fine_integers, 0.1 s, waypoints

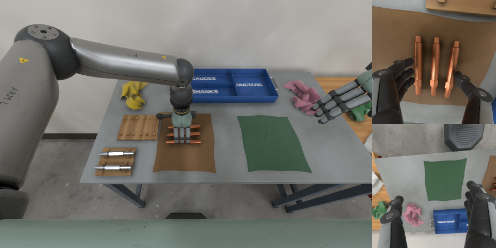R 405 -445 288, 0 0 -100, 0 100 0, 126, tips 0 -75 145, 23 74 147, 0 74 147, -23 74 147. L 504 14 38, -1 0 -100, 100 1 -1, 82, tips 0 50 145, 23 -49 147, 0 -49 146, -23 -49 146. Base. Head 0 54. Camera 127 -2 625, 58 0 -81, 0 -100 0
40519,-44549,28785,3,-31397,-27,12610,0,-7531,14509,2303,7363,14674,0,7363,14674,-2303,7363,14674,50449,1422,3775,-22089,-22260,36,8161,0,5020,14498,2303,-4873,14662,0,-4911,14649,-2303,-4865,14642,0,0,0,-7,9487

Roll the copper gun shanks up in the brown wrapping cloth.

40480,-44576,28752,1,-31406,-13,12610,0,-7528,14510,2303,7360,14675,0,7360,14675,-2303,7360,14675,50448,1425,1999,-22095,-22273,29,9197,0,5720,14498,2303,-5473,14662,0,-5511,14649,-2303,-5565,14642,-13,-71,1,-26,9487
